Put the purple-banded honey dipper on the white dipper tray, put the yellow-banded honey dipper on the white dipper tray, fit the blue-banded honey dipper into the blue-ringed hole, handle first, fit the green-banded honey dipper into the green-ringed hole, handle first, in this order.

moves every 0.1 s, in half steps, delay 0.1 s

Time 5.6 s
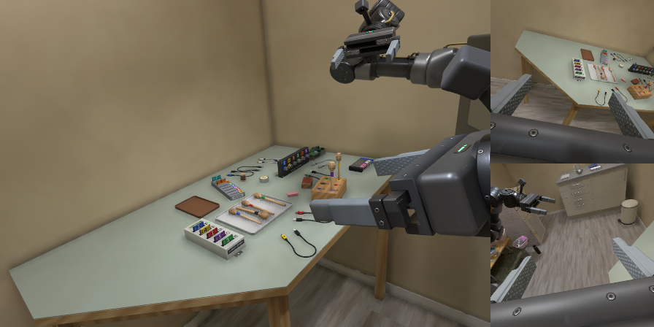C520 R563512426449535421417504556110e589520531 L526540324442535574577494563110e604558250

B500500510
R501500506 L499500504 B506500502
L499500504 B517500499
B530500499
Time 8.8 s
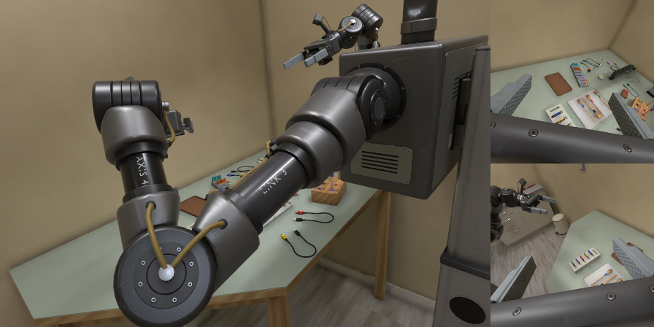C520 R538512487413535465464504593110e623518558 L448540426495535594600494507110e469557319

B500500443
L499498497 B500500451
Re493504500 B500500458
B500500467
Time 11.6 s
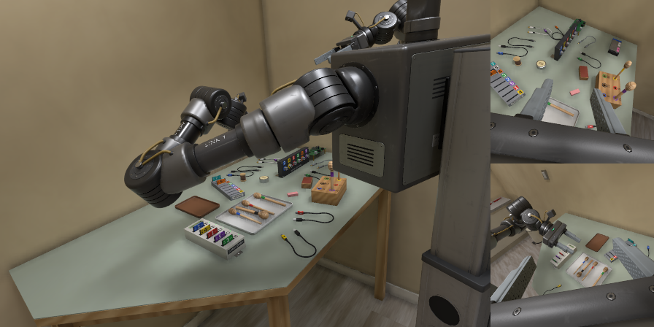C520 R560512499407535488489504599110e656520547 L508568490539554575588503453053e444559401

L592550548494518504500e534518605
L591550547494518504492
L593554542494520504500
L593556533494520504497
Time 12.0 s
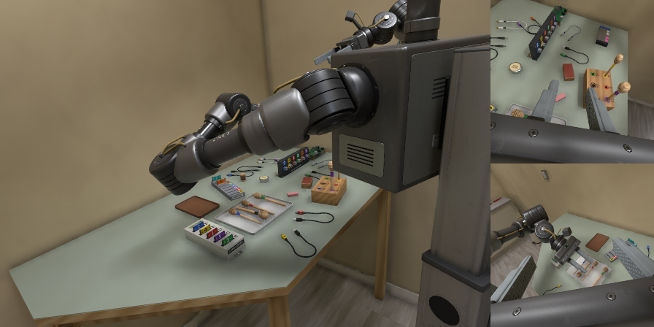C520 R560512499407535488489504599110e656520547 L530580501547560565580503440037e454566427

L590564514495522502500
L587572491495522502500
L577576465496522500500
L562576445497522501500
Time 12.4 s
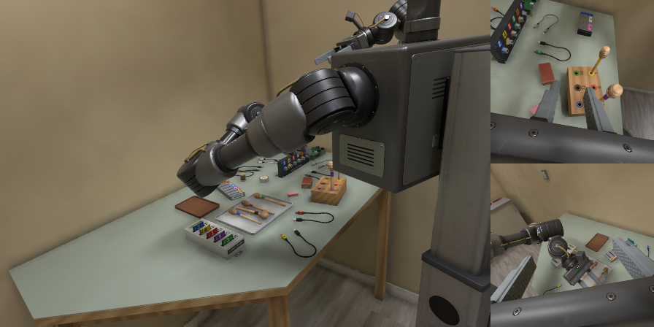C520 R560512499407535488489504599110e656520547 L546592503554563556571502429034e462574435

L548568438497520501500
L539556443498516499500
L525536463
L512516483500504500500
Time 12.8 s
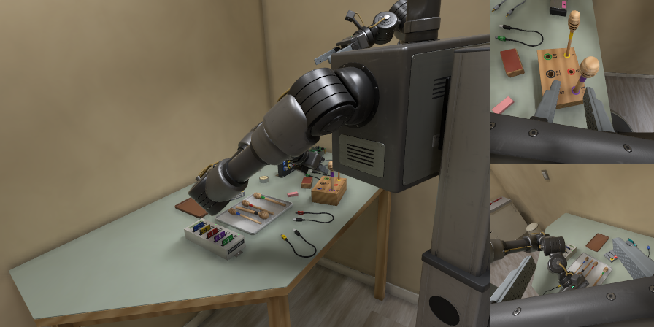C520 R560512499407535488489504599110e656520547 L557606492561564546560500420034e468586429

hold
L500500500
hold
L503504503
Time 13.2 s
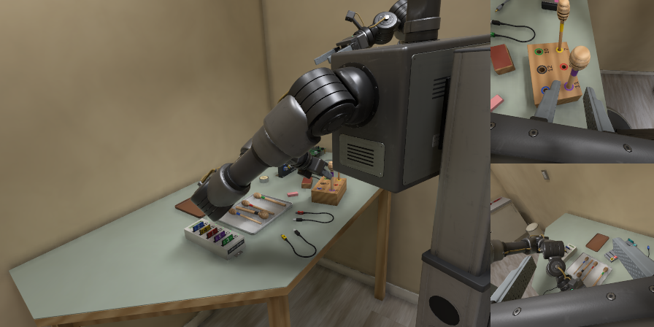C520 R560512499407535488489504599110e656520547 L559608490562564545559500419034e469588427

L517520512498500499500
L527532519498500499495
L527532519
L523524517500500500493
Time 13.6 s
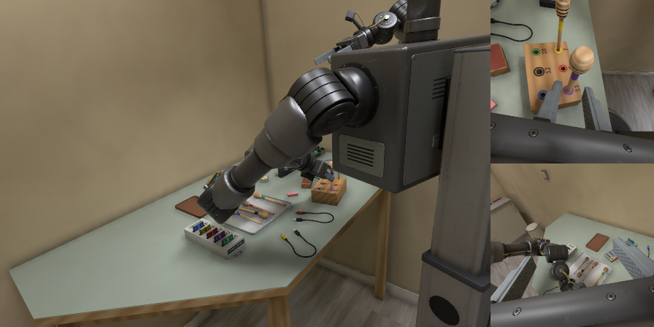C520 R560512499407535488489504599110e656520547 L562612492562564545559499419029e472591428

L520522514
L517518512
hold
hold
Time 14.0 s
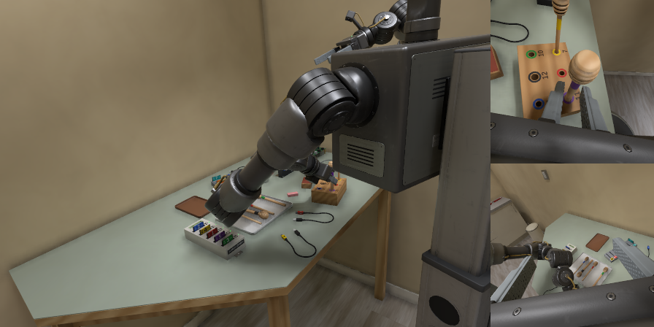C520 R560512499407535488489504599110e656520547 L566617495562564545559499419023e477594429

hold
L500500500500498500477
hold
hold
hold
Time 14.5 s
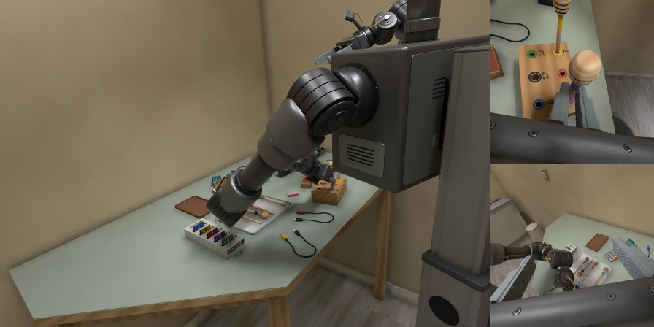C520 R560512499407535488489504599110e656520547 L566617495562564545559499420010e477595429

hold
hold
L500480500
L500462500
L500450500
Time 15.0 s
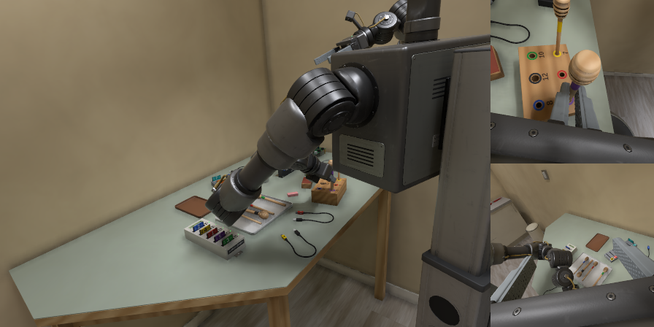C520 R560512499407535488489504599110e656520547 L566613495562564545559500420010e477592432

L500452500
L500452500
L500458500
L501472498
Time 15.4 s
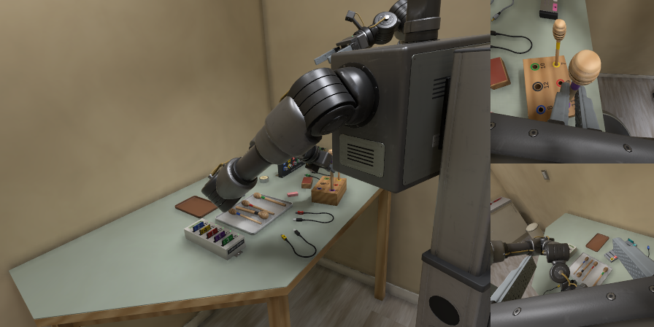C520 R560512499407535488489504599110e656520547 L566604495562564545559500420010e475587437

hold
hold
hold
L484498502504504511500e484474510
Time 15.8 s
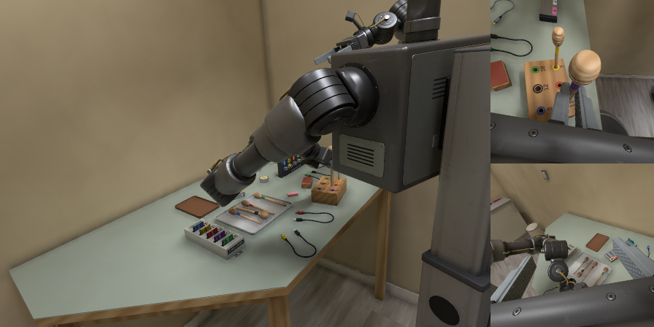C520 R560512499407535488489504599110e656520547 L566602495562564545559499419010e474584440

L468496503510510522500e469446521
L456498504511512529500e462428527
L454502504511514534500e465422530
L450504504510514535500e470422528
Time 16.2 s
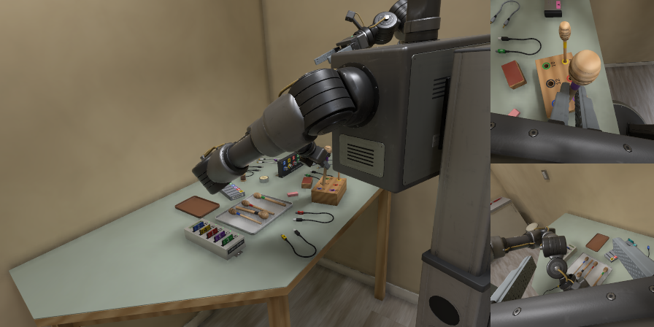C520 R560512499407535488489504599110e656520547 L558602496553572546551516416010e467571445

L450506504509514535500e474426523
L451506502509516535500e479430521
L451508502509516535500e484430521
L451510502507516534500e486432520
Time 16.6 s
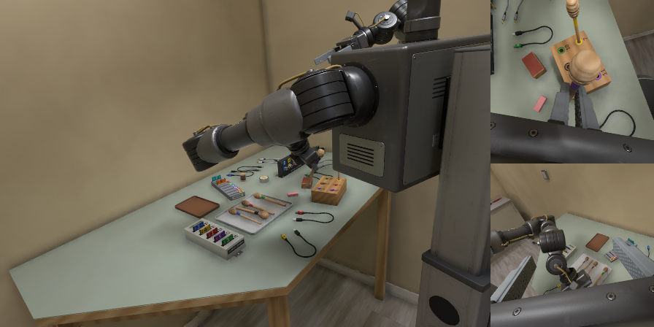C520 R560512499407535488489504599110e656520547 L548603496539580546536533413010e463557449

L450510504507516534500e494432519
L450510504507516534500e496434518
L450510504506518536500e498436519
L453512503504518535500e504442520
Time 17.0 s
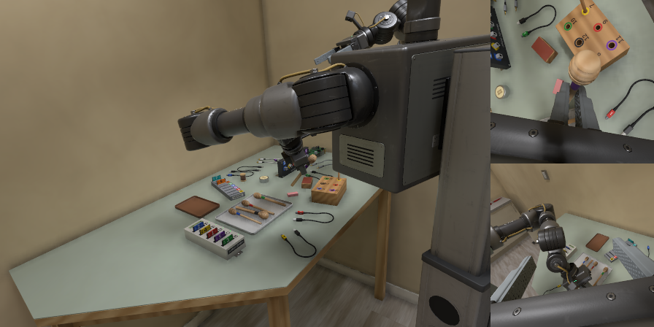C520 R560512499407535488489504599110e656520547 L539605497526585546519543412010e461547452

L450510504502518534500e507442519
L453512503502518534500e509446519
L453514503500518535500e515444524
L454514504500518535500e519450526
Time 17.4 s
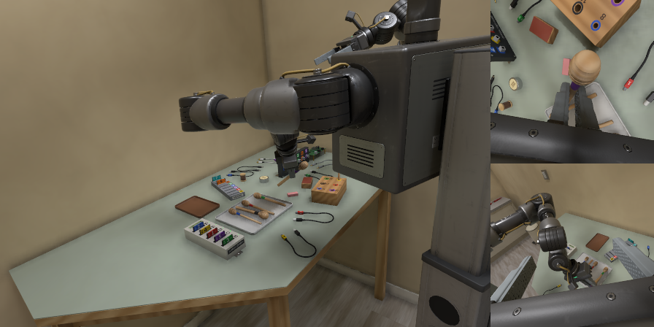C520 R560512499407535488489504599110e656520547 L528608498509589546493546412010e463533456

L455518502500518535500e526456525
L457518503498518534500e527458532
L459520503498518534500e535462535
L460522502496518533500e534476533
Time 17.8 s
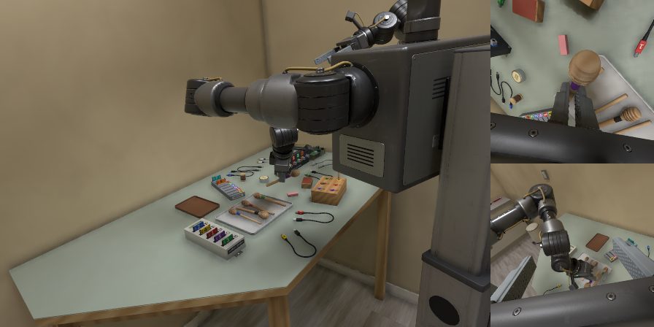C520 R560512499407535488489504599110e656520547 L519612499493589545471541414010e469524462

L462524501496518533500e538482532
L464526501493518534500e548484539
L466528502493518534500e550496540
L469530501493518534500e550506536
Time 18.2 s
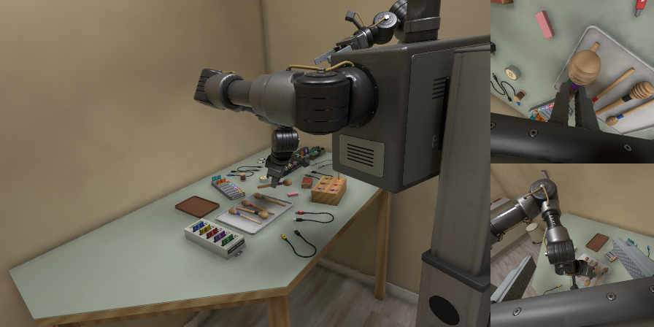C520 R560512499407535488489504599110e656520547 L511618499478587543451528418010e477522469

L470532499492518533500e553508537
L471534500492516533500e565506540
L473534501490516533500e562516539
L478530499491514529500
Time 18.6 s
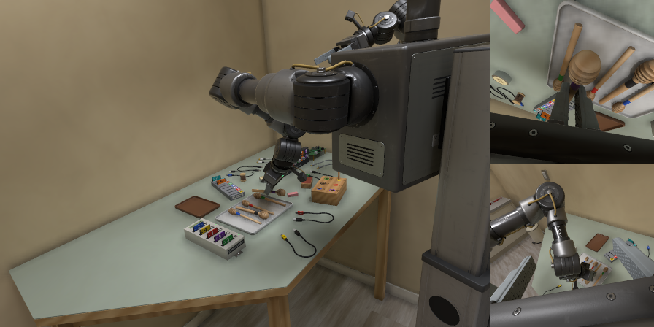C520 R559512499407535488489504599110e656520547 L506624499464583542438513423010e485523474

L485524500492510523500
L491514500
L496504500498502504500
hold
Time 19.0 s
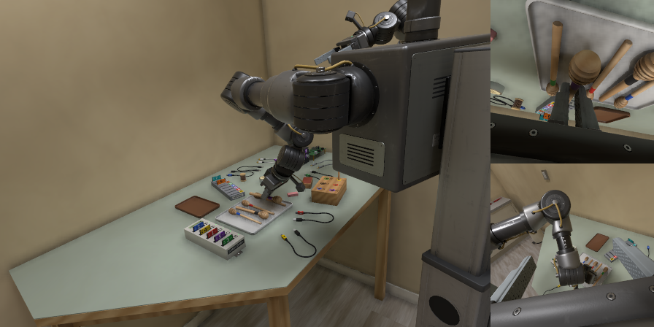C520 R560512499407535488489504599110e656520547 L503628499456580541432500426010e493527478

hold
hold
L499516497
L497530497
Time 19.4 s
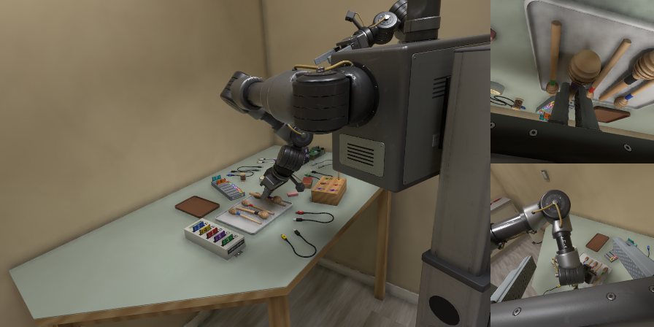C520 R560512499407535488489504599110e656520547 L503628499456580541432501426010e493527478

L497530497
L498522499
L500518500499500502500
L500516500
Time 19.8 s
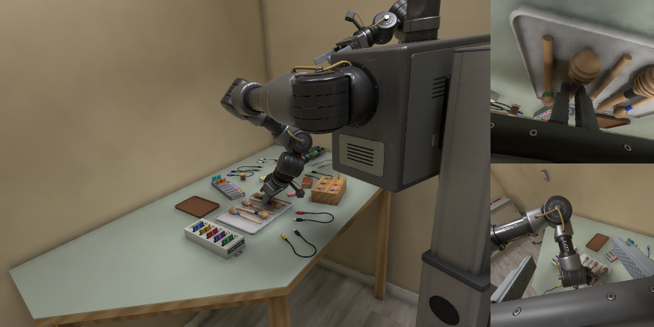C520 R560512499407535488489504599110e656520547 L502634499456580541432500426010e493533478

hold
hold
hold
Re510492498 L500500500
hold
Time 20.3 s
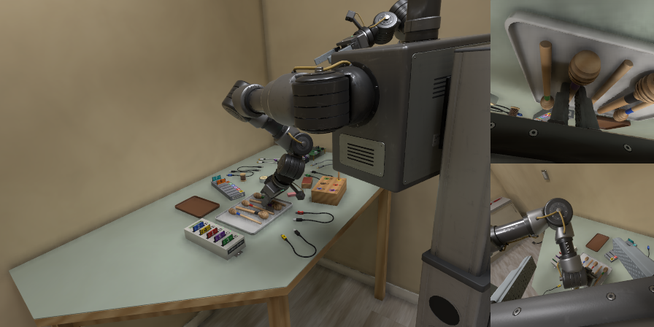C520 R560512499407535488489504599110e656520547 L502635499456580540432500426010e493534478

hold
hold
L500500500500500500514
hold
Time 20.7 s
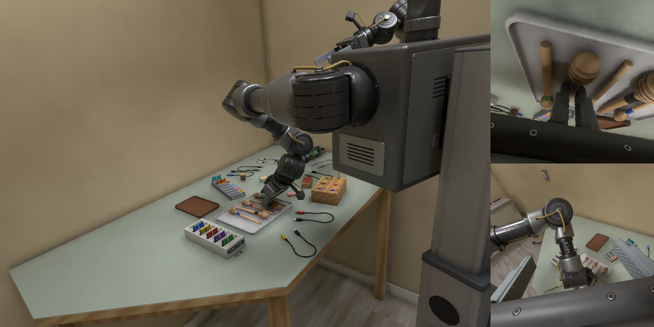C520 R560512499407535488489504599110e658519547 L502635499456580540432500426010e493534478

hold
hold
hold
L503484497
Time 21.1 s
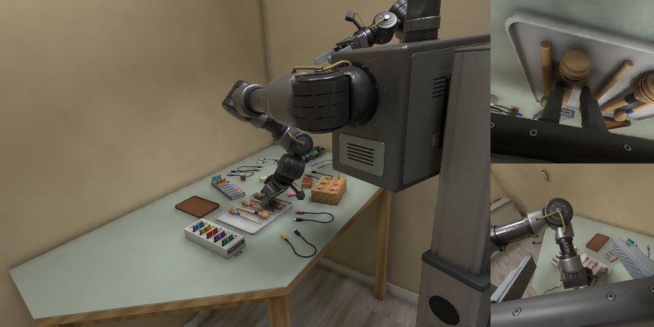C520 R560512499407535488489504599110e658519547 L502635499456580540432499426024e493534478

L507464494e514464508
L510452493e528442515
L508452493e526444512
L505466494500500500500e516464507
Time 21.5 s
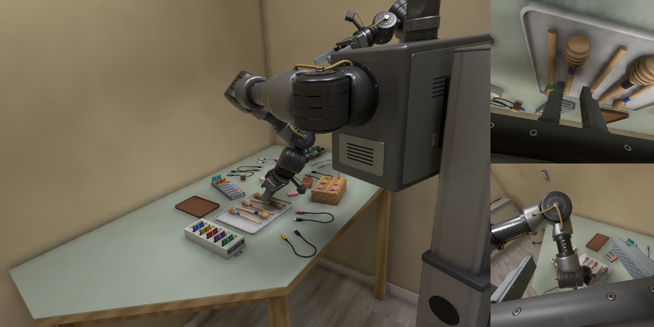C520 R560512499407535488489504599110e658519547 L504627498456580541432500427024e498525480

hold
hold
hold
hold
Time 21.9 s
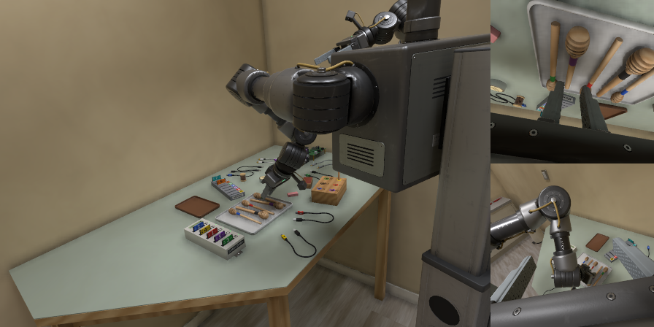C520 R560512499407535488489504599110e658519547 L504625497456580541432500427024e498523480

L511486500506492492500
L521472503512486483500
L525464503517480477500
L528462502519478473503
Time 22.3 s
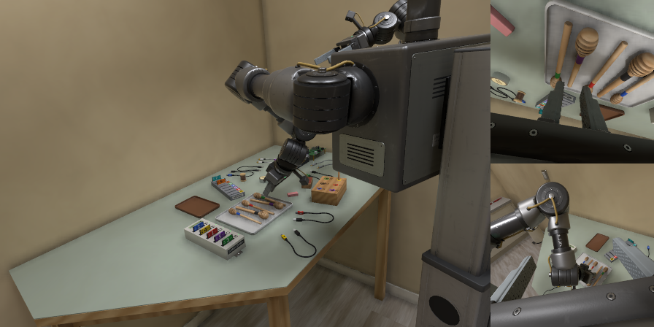C520 R560512499407535488489504599110e658519547 L508620498460581543439512421024e497519480

L530462502519478473500e496460494
L533462504519478473500e516448498
L536466503517478472500e516452498
L539468502515476472500
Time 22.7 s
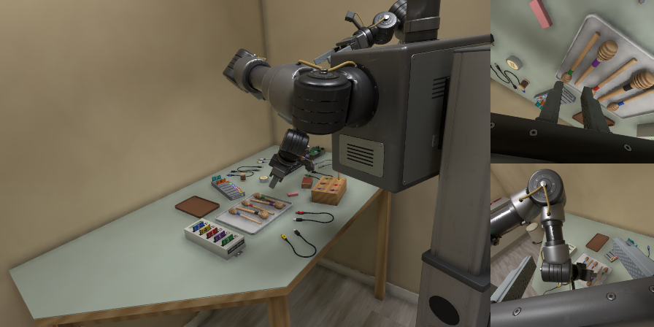C520 R559512499407535488489504599110e658519547 L513614498468582547454530416027e498512479

L539472502515476472500
L540474503516478470500
L540476503514478469500
L544478504513478471503
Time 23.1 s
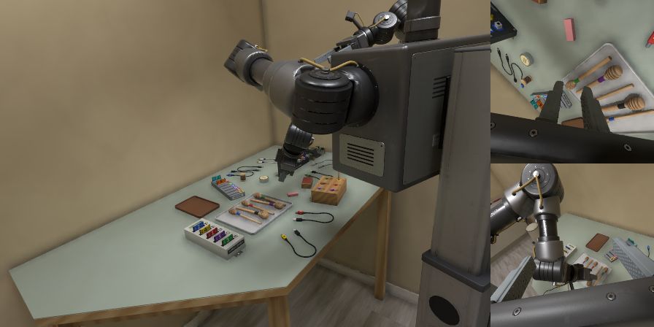C520 R560512499407535488489504599110e658519547 L522608499477582552477547415027e499506478

L547482503513478471500
L549486504511478470500
L549488504512476468500
L549490502512476468500
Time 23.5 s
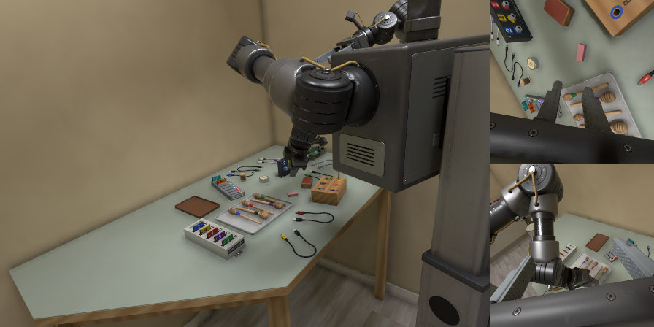C520 R560512499407535488489504599110e658519547 L532604500487582556505557418030e502504479

L551492503509478469500
L554494502508478468500
L554494502508478467500e529500509
L554494502508478467503
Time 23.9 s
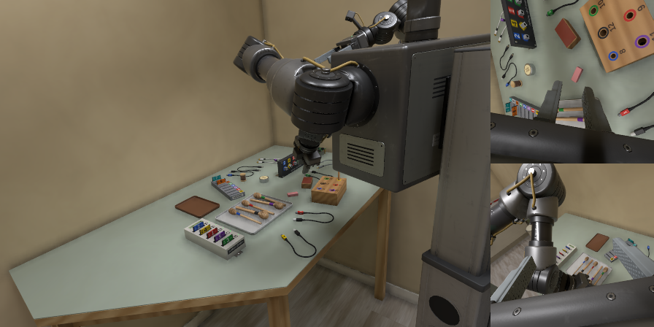C520 R560512499407535488489504599110e658519547 L543603500496580560532558425030e508504481

L553494504508478468500
L555494505506478468500
L553494504506480468500
L551494503507480466500
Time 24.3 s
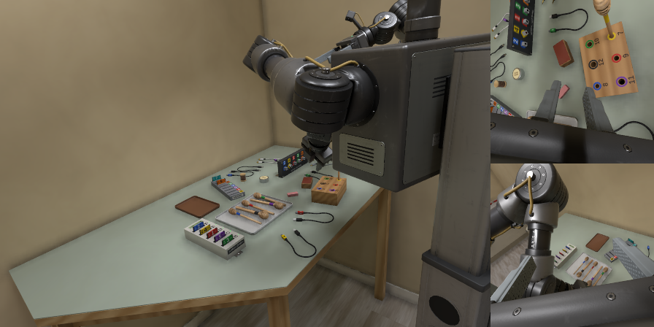C520 R560512499407535488489504599110e658519547 L553601501503577563553552433033e513504482

L549496502505480465500
L550498505504480467500
L548500506502480466500
L544504504502480466500
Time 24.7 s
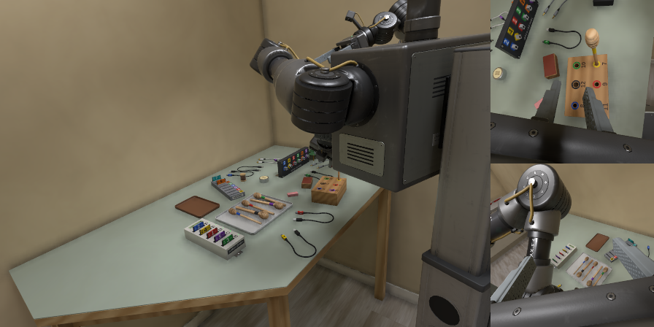C520 R560512499407535488489504599110e658519547 L563601502512573567573539444033e518507484

L539508506502480466500
L535512509502482466500e474560504
L533518510501482463500e447584500
L526522512500482465500
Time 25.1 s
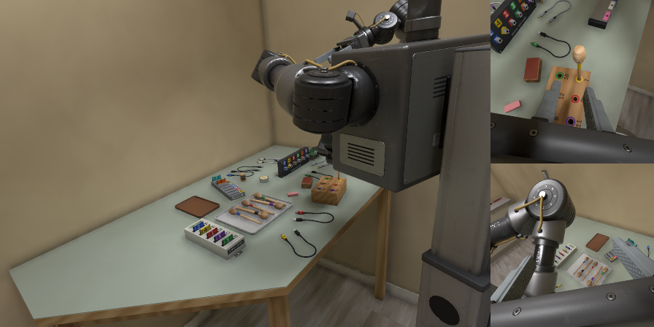C520 R560512499407535488489504599110e658519547 L571603504520569570587520456033e518514485

L517526510499484469500
L511524509501488474500
L504514506500494485500
hold
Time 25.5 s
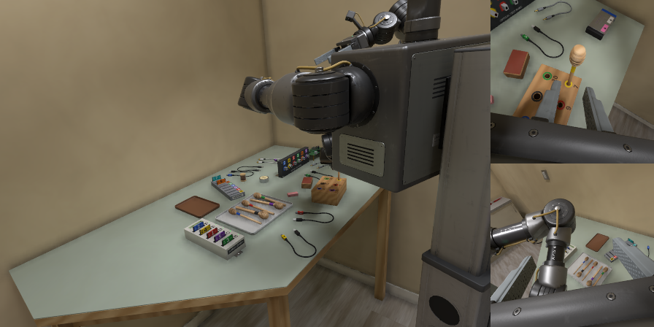C520 R560512499407535488489504599110e658519547 L575608506526564572594500466033e502534482

hold
hold
hold
hold
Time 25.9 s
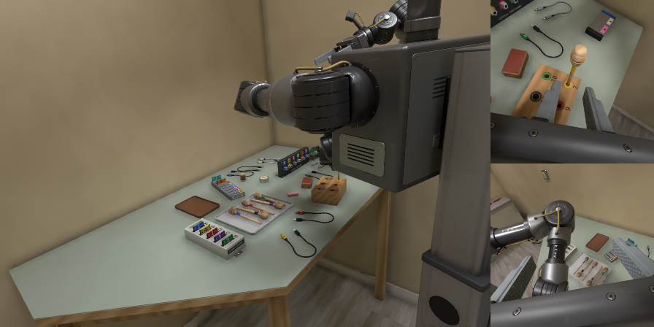C520 R560512499407535488489504599110e658519547 L575608506527564572594500465033e501534481

L503516517
L509530533500500500495
L510532535
L507522527500500500486
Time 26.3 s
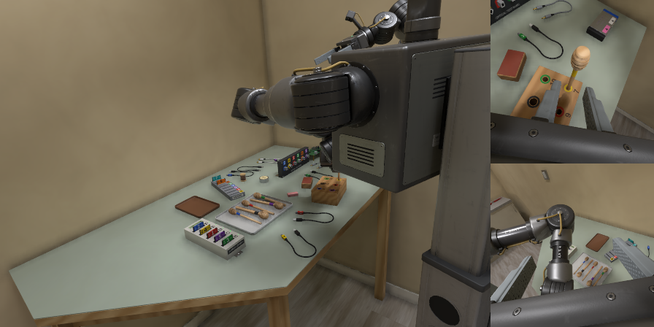C520 R559512499407535488489504599110e658519547 L576613511526565572594500466028e498540479

L509518524
L509518519
L506512511
hold
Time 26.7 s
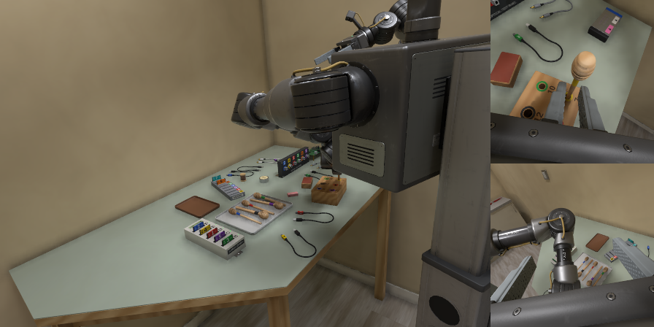C520 R560512499407535488489504599110e658519547 L578616515526565572594500466019e498542479

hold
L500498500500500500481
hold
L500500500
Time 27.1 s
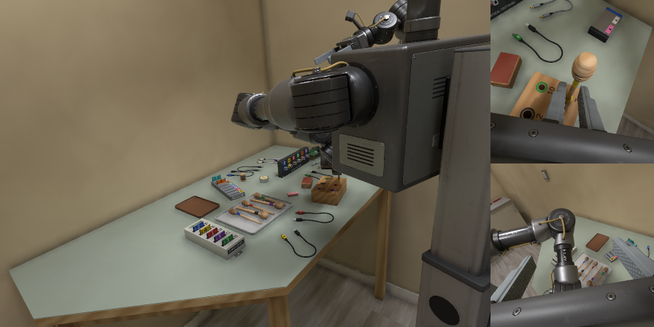C520 R560512499407535488489504599110e658519547 L578616515526565572594500466007e498542479

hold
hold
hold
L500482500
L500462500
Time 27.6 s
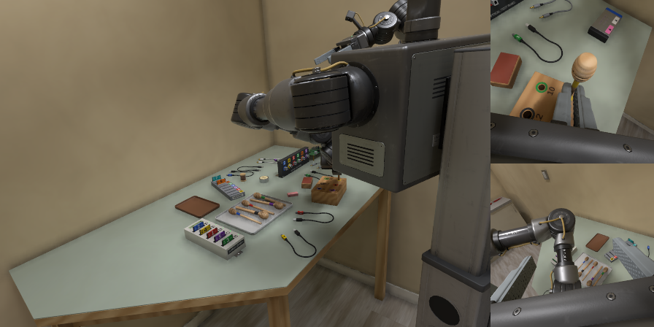C520 R560512499407535488489504599110e658519547 L578616515526565572594500466006e498542479

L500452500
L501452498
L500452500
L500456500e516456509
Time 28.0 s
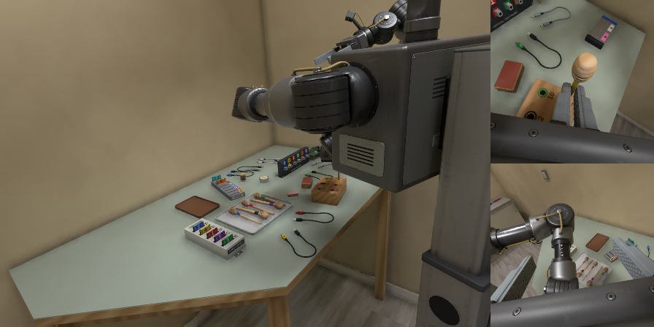C520 R560512499407535488489504599110e658519547 L578607515527564572594500465007e499536480

L500472500e510470507
Le507486503
hold
hold
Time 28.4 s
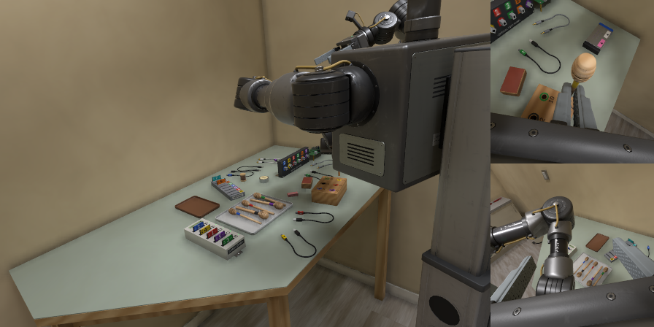C520 R560512499407535488489504599110e658519547 L578601515526565572594500466006e501530482

hold
L475498491492498494500
L450498480480494486500
L430498471472490483500e411482458
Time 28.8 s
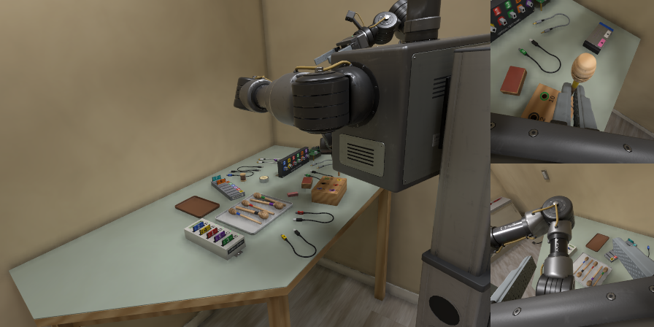C520 R560512499407534488489504599110e658519547 L575601514527567569594496467006e494530479

L424500468469488482500e407482454
L423502467466488483500e406484445
L424506468466488483500e409488439
L424506468467486485500
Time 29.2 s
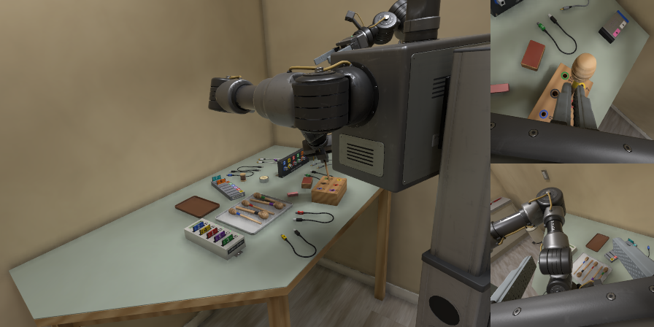C520 R559512499407535488489504599110e658519547 L561602509530576558595480476006e480527471

L423508467467486485500
L423512467465486486500
L423514467465484486500
L423514467466484489500
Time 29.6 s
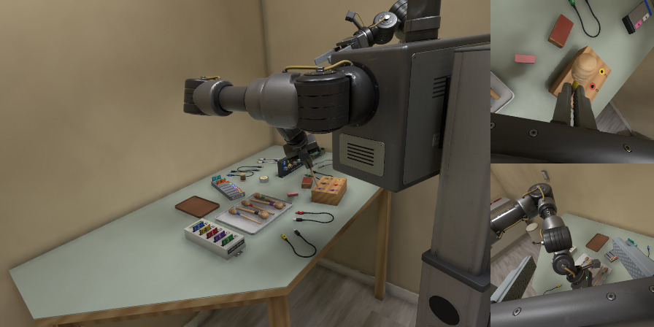C520 R560512499407535488489504599110e658519547 L543604501534585539593465495006e461525455

L423512467466484489500
L423512467465484491500e460490447
L423512467465484491500e470486456
L423512467466484493500
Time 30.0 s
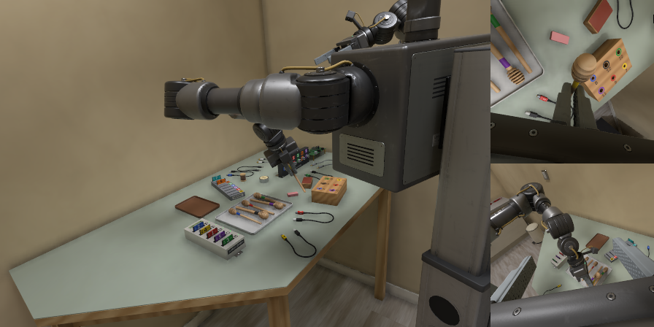C520 R560512499407535488489504599110e658519547 L529606495537589524590459512006e455524446

L423512467466484493500
L423514465463482494500
L424510468465482495500
L426514469464484497500
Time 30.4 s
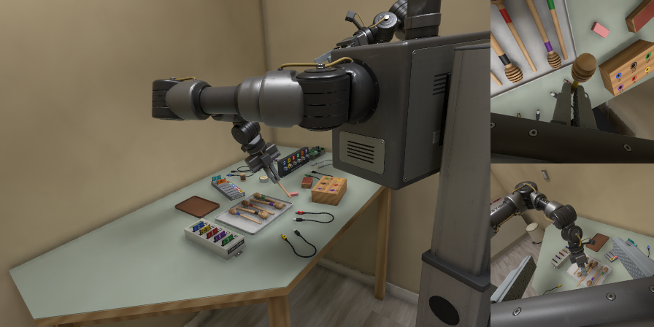C520 R560512499407535488489504599110e658519547 L511609488541591504584461536006e449523437

L426518469463484499500
L430524471465484500500
L432528471465484500500
L436536471464486501500
